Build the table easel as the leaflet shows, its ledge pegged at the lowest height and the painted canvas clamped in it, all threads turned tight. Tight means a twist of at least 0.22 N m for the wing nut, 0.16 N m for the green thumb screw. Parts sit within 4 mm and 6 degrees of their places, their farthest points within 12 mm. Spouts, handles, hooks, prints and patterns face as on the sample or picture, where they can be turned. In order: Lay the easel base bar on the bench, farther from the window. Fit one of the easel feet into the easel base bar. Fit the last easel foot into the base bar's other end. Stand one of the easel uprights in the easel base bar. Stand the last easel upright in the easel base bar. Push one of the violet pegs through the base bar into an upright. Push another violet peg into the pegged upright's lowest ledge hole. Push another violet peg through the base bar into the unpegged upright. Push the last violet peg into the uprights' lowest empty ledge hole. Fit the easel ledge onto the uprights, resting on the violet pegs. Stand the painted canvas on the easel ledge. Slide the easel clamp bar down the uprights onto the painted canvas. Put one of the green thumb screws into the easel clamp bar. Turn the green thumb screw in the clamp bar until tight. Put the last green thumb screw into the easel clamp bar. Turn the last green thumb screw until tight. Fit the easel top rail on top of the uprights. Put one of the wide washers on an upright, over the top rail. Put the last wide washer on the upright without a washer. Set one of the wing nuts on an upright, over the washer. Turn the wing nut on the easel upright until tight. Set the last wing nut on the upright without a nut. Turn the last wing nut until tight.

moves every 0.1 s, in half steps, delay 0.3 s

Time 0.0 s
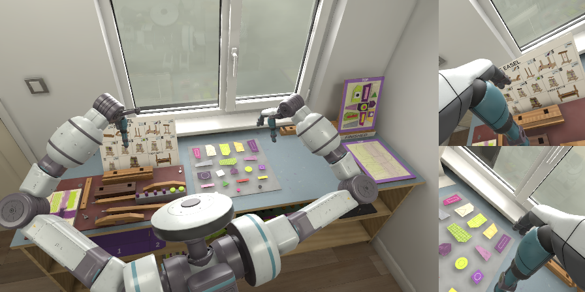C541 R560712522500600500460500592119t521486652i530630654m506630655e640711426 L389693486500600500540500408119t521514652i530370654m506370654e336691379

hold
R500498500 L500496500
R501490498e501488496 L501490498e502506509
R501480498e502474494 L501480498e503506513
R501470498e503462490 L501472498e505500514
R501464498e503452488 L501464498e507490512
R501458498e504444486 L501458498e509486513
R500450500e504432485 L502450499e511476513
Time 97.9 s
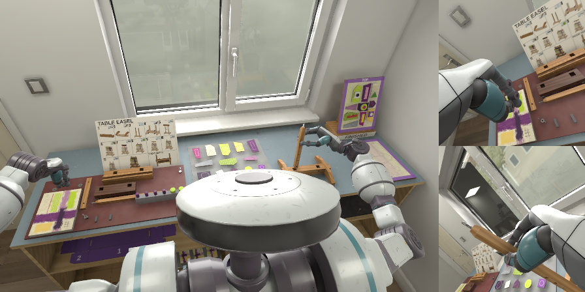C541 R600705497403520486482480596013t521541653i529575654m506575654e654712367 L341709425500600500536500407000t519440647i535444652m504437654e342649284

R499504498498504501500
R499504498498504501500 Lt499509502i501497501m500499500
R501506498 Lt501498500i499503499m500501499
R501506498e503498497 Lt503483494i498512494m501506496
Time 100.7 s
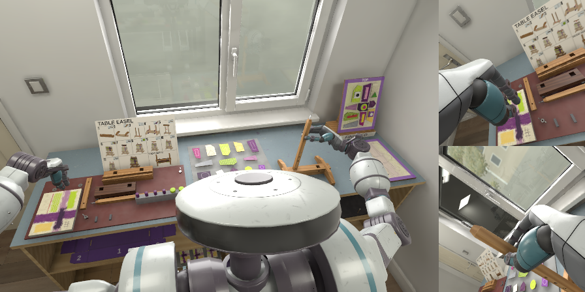C541 R608707507401501486486498599013t522541653i529575654m506575654e648710378 L341709424500600500536500407000t518451650i534435656m505435655e342649284

R499544502499496498500e489506510 Lt504485494i500511495m501506497
R499542502e487508509 Lt504493497i504507497m501504498
R498538501t498532487 Lt501503501i498496502m501501500
R498528501 Lt500510502i499492503m500499500
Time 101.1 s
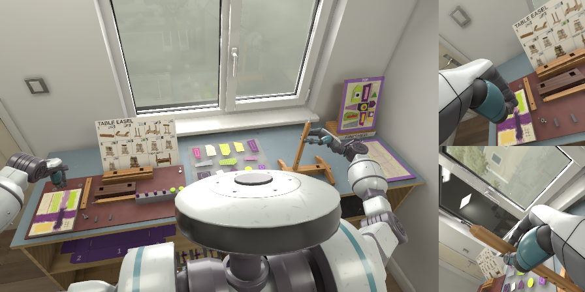C541 R608712508401501484484497599013t523541653i529575654m506575654e646711380 L341709424500600500536501407000t518443648i532440653m504437654e342649284

R500524500499498498500t502534486m500489496 Lt500510503i500493503
Lm500499500
hold
Rt499526490i500483494m501491496 Lt502490497i499508497m501504499
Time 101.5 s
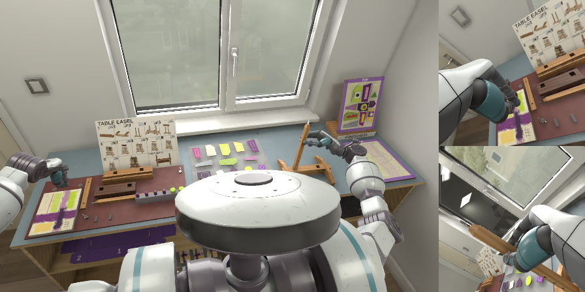C541 R608715508401501483483497599013t524541653i529575654m506575654e644712381 L341709424500600500536500407000t518444648i533439654m504436655e342649284

R499510502t499509498i500494499m500497499 Lt504476491i498517492m501509496
R499504502498500499500t499500500i499500500m500500499 Lt505470487i497520490m501511494
Rt498499500i500501500m500501500 Lt504478490i496514493m501508495
Lt503488495i499507497m502505497
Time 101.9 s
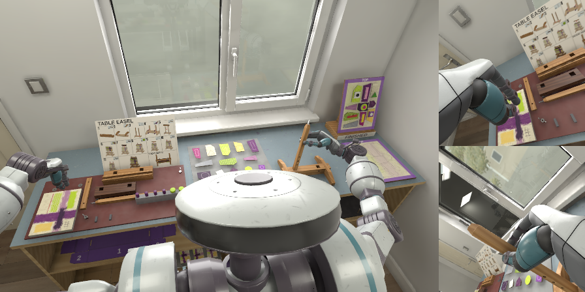C541 R608716508402501482482497598014t527541653i529575654m506575654e644712382 L341709424500600500536500407000t519447650i533438654m505436654e342649284

Rt499500499i500501499m500501500 Lt504496498i503504499m502504499
Rt500498500i500503500m500503500 Lt500504501i498494503m501501500
Rt498493500i500507500m500508500 Lt499511503i498492503m500499500
Rt497490499i501510500m500510500 Lt499511503i500493503m500499500
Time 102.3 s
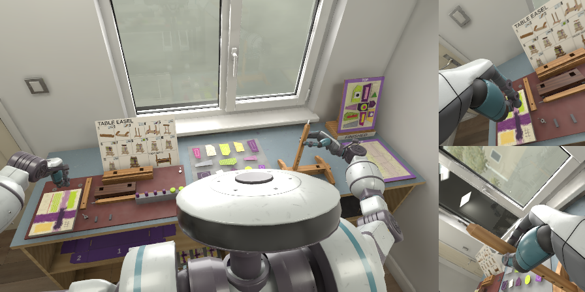C541 R608716508402501482482498598018t526538654i529577654m506577654e644712382 L341709425500600500536500407000t519440647i535444652m505436654e342649284

R500500500t497489499i501511500m500511500
Rt498493500m500507500 Li501494502
Ri500503500 Li500499500
R502500499t499499500 Lt502489496i498508496m501504498
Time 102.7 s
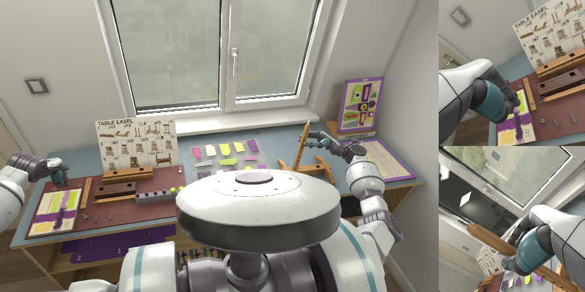C541 R608716508402501482482498598034t524531653i529585654m506585654e644712382 L341709424500600500536500407000t518445648i533437655m504435655e342649284

R514500502t499500500 Lt504476491i498517492m501508496
R529498506 Lt505471487i497520490m501511494
R535498507 Lt504481492i497511494m501507496
R533498507500498500500 Lt502492497i498503499m502505498
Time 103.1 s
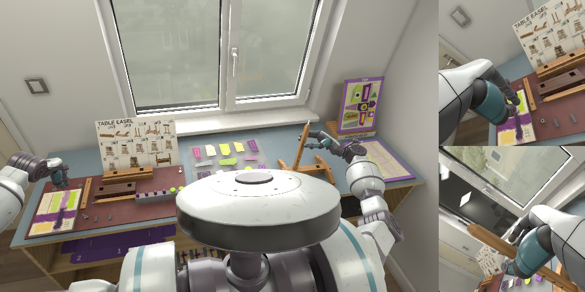C541 R609716508402501482482498598044t522526653i530590654m506591654e644712381 L341709424500600500536500407000t518447649i533439654m505436654e342649284

R520498503 Lt503499499i502500500m502503499
Lt500507502i500494503m501501500
R500502500 Lt500511503i500493503m500500501
Lt500510503m500499501
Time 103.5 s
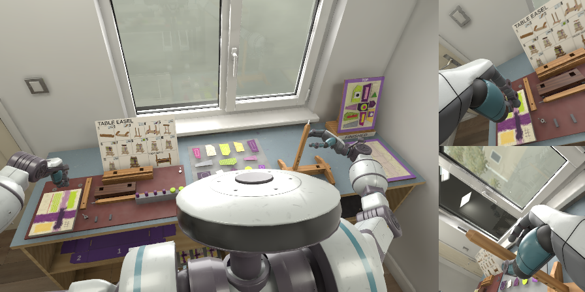C541 R615715509402501482482498598044t522526653i530590654m506591654e643709385 L341709424500600500536500407000t518440647i533443652m504436654e342649284

Li501494502
Lt500503500i501498501
Lt500507502i501490502m501503497
Lt501521505i500473504m502513481
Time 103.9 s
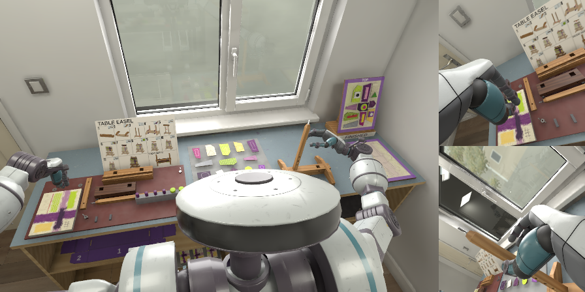C541 R616716509402501482482498598044t522526653i530590654m506591654e643709386 L341709424500600500536500407000t518449650i533436655m504435656e342649284

Lt501545505i496453502m503516458
Lt502552500i492450497m501507448
Lt503540498i493465495m501499463
Lt502521497i494479494m501494480
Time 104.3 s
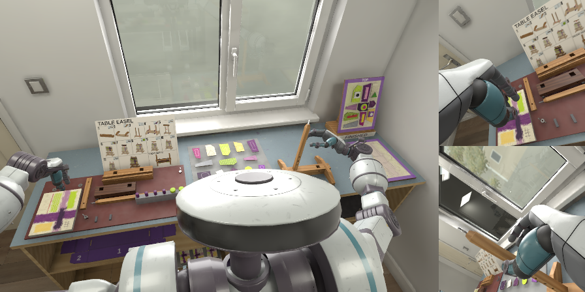C541 R616716509402501482482498598044t522526653i530590654m506591654e643709386 L341709424500600500536500407012t518463653i534418659m508444643e342649284

Lt501509499i495490497m500497493
Lt500505498m501498496
Lm501500498
Lt500501500i499500500
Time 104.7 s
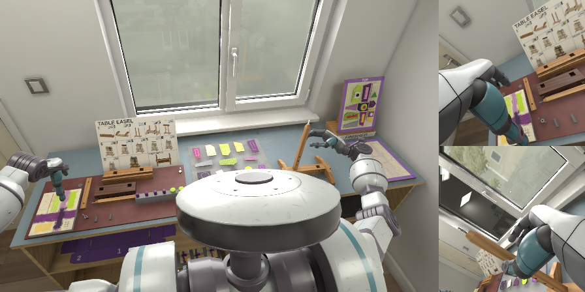C541 R616716509402501482482498598044t522526653i530590654m506591654e643709386 L341709424500600500536500407080t521510653i525373654m507446596e342649284

Lt501500500i499501500
L500502500
R516500502 L502512507499498498500t501500500
R536498503t500501500m500499500 L506528516499498496500
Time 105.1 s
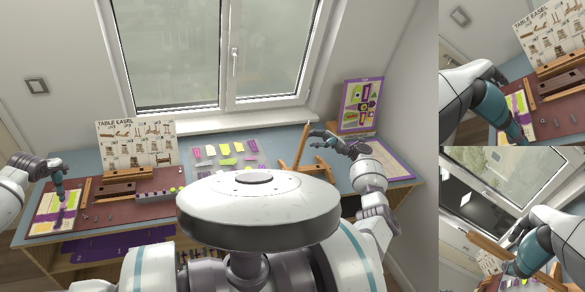C541 R616716509402501482482498598044t522526653i530590654m506591654e643709386 L341709424500600500536500407086t521514652i522370653m508445593e342649284

R561490498504500493500t500505500i500496500m500496500 L510550532498496493500
R574480485507500483500m500495500 L514570541496492491500
R566468468511500474500t500504500i500496500m500495500e556458467 L520584541497490487500
R540464453513500466500i500499500m500499500e573466435 L522592535498488485500
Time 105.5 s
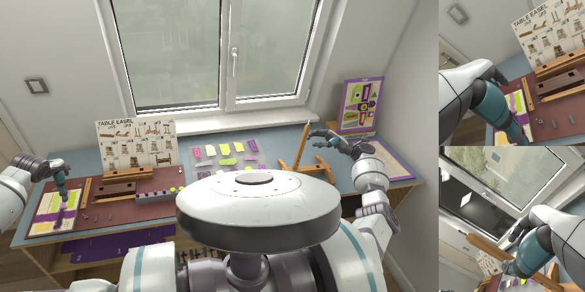C541 R620715509402502482482498598044t522526653i530590654m506590654e642707387 L342713427502600500537499407085t522514652i522371653m508445593e342649286

R505468441512500462500t500508498i500496499m500498499e580474412 L520596524498486483500
R475474439512500462500t500501500i500499500m500499500e575472406 L518598517501484482500
R444488439512498464500t500503499i500498500m500498500e568468407 L514600510501486482500
R423494440512498464500t500497501i500502501m500501501e563458413 L509594506502486484500
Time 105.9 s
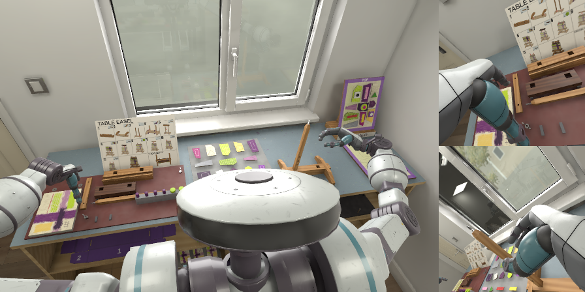C541 R632710502404522483481494598035t522531653i530586654m506585654e652700382 L347730435512599497544492410085t522514652i522371653m508445593e342652297

R405502444511498466500i500500501m500501500e553454425 L506578502
R396504447510498470500e543450441 L502552501501496496500
R393510453509498473500i500499500e534450459 L500528500
R393512459509498475500t500499500e525450476
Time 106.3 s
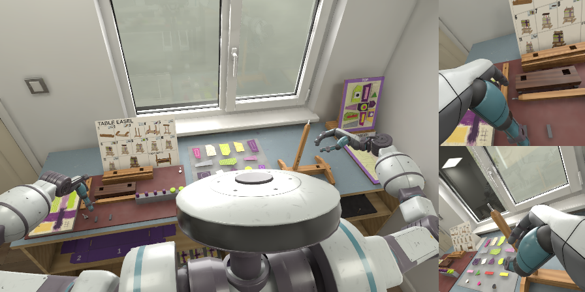C541 R620709490414549485478491597031t522533653i530585655m506585655e667693363 L350750437525597499551486415085t522514652i522371653m508445593e342657304

R392514463506498477500
R389512466506500479500 L500498500
R388516468506500479500
R388516470507498481500
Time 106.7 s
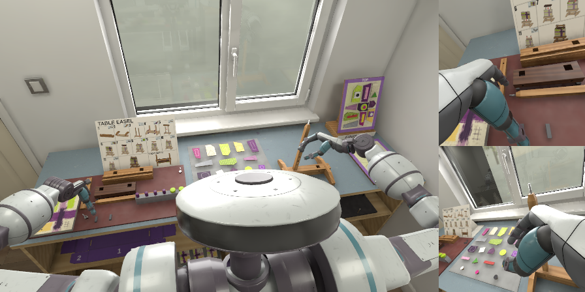C541 R598711481426566487474490596033t522532653i530584655m506585654e674682354 L350755437525597500552486416085t522514652i522371653m508445593e343659306

R387516472505498481500
R387518472505498481500
R389518474505498481500
R388518476505498483500
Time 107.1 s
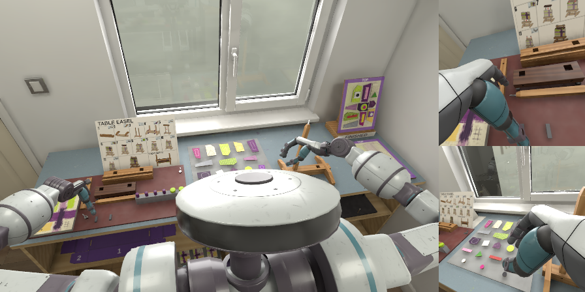C541 R576715474437577489472490595033t522531653i530584655m506585654e675677356 L350755437525597500552486416085t522514652i522371653m508445593e343659306

R388518478505498483500
R387520480505498483500
R387520480505498483500
R385520482505498483500
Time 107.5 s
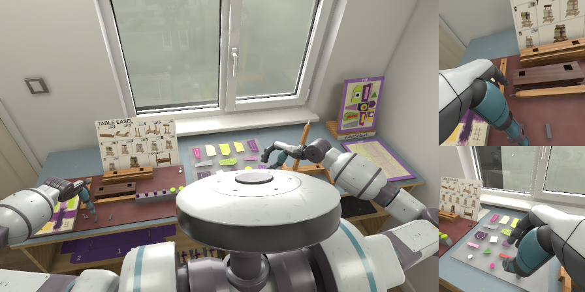C541 R550720469450586491469491595033t522531653i530584655m506585654e666689367 L350755437525597500552486416085t522514652i522371653m508445593e343659306

R385518482505498483500
R386520484505498483500
R386520484505498483500e405550570
R386520486504498485500e399542568
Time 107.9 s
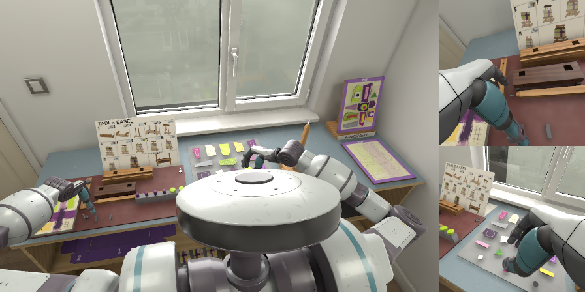C541 R530724465459591493467492594033t522531653i530584655m506585654e655701377 L350755437525597500552486416085t522514652i522371653m508445593e343659306

R385518488504496485500
R385520490504496485500
R385520490504496485500
R385520490504498485500
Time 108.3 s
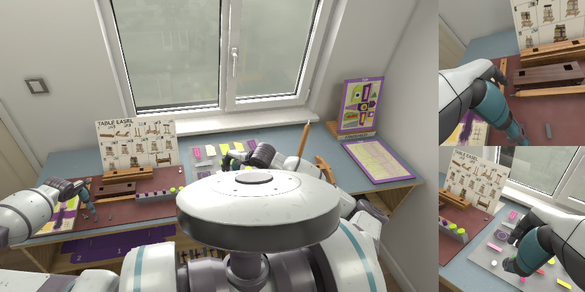C541 R507729462470595495465494594033t522531653i530584655m506585654e635712391 L350755437525597500552486416085t522514652i522371653m508445593e343659306

R384518492504498485500e380510553
R385520496505496483500
R387518499505496483500
R387520499504496485500
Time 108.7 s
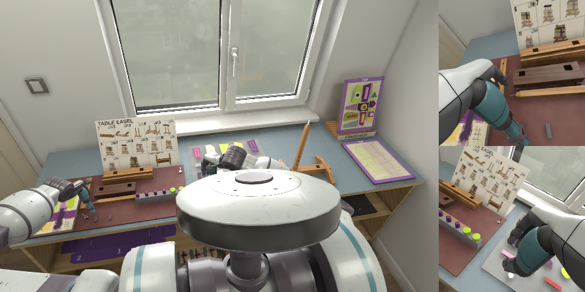C541 R483733460481598497463496593033t522531653i530584655m506585654e611719403 L350755437525597500552486416085t522514652i522371653m508445593e343659306

R388518501504496486500e382490531
R394516503504496486500e389484528
R415512502503498488500e410484519
R440510500502498492500
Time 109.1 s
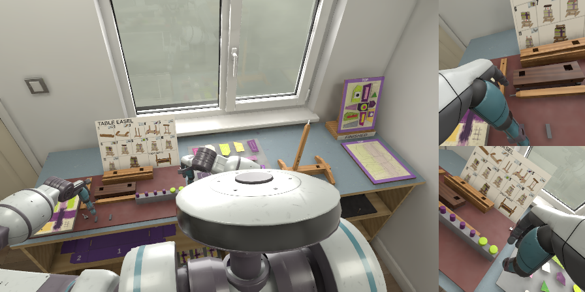C541 R460737460493600498460499591033t522531653i530584655m506585654e585719412 L350755437525597500552486416085t522514652i522371653m508445593e343659306

R468504502503498497500
hold
hold
hold
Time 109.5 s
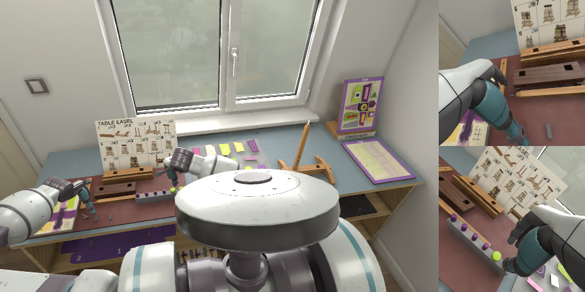C541 R444740461501600500458501591033t522531653i530584655m506585654e566716416 L350755437525597500552486416085t522514652i522371653m508445593e343659306

hold
hold
hold
hold
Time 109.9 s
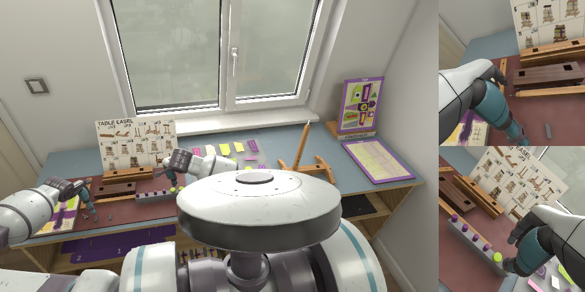C541 R444740461501600500457500590033t522531653i530584655m506585654e564716416 L350755437525597500552486416085t522514652i522371653m508445593e343659306

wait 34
L502516501
L501532502
L503546503
R499500502 L501546502
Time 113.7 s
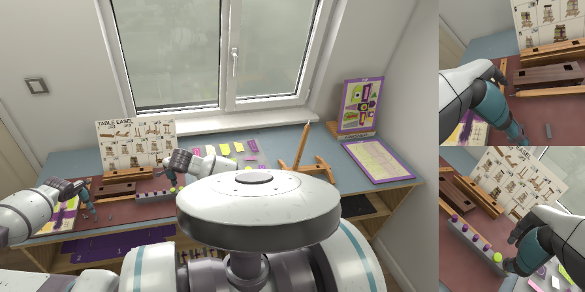C541 R444740461501600500457500590033t522531653i530584655m506585654e564716416 L350755437525597500552486416085t522514652i522371653m508445593e343659306

L502542501
L502530501
L502524494
L503518488
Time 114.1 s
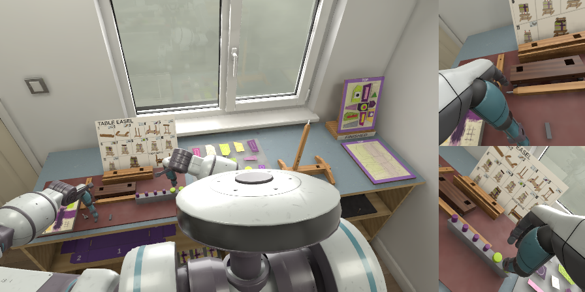C541 R444740461501600500457500590033t522531653i530584655m506585654e564716416 L351763437525597500552486416085t522514652i522371653m508445593e343662309

L508512477
L513504468
L514500462i500502501
L514498464i500500501
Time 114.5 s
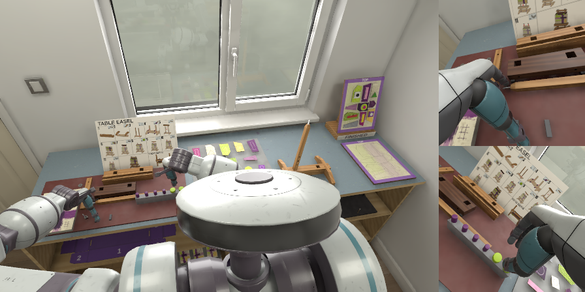C541 R444740461501600500457500590033t522531653i530584655m506585654e564716416 L351769436525597500552486416085t522514652i522371653m508445593e344663309

L514500462
L514500464
L511496466500500500500
L509486473
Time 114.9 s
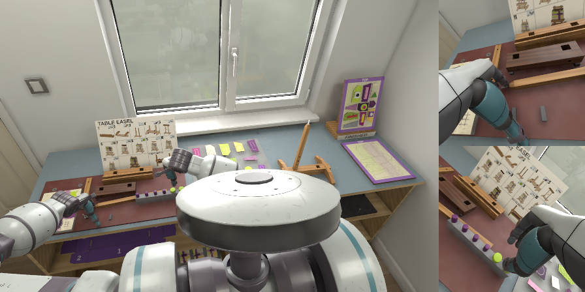C541 R444740461501600500457500590033t522531653i530584655m506585654e564716416 L354769429525597500552487416086t522514652i522370653m508445593e343662303

L506466487
L500448500
L500446506
L498456506
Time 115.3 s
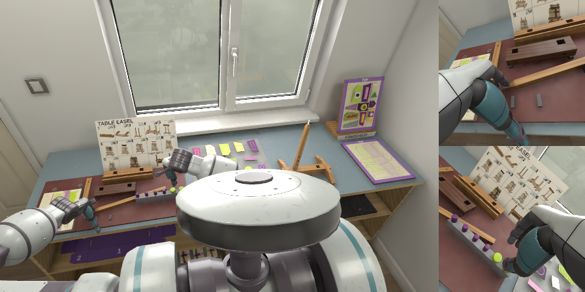C541 R444740461501600500457500590033t522531653i530584655m506585654e564716416 L356768423525597500552487416085t522514652i522372653m508445593e342660297

L499476504
L499490502
hold
hold
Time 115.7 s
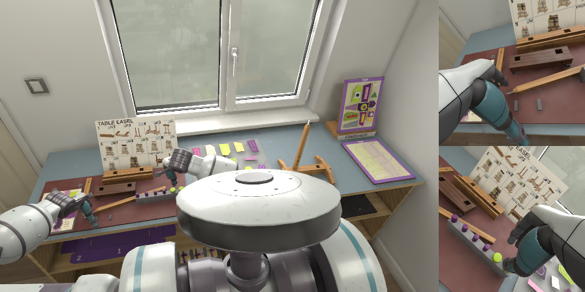C541 R444740461501600500457500590033t522531653i530584655m506585654e564716416 L356757423525597500552487416085t522514652i522372653m508445593e342657294

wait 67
R496500499i500499500 L496500501
R479504494t500501500 L480500505
R457508491t500505499i500496499m500499500 L459502508e499494510
R428512483t500501500i500499500 L428504512499500498500
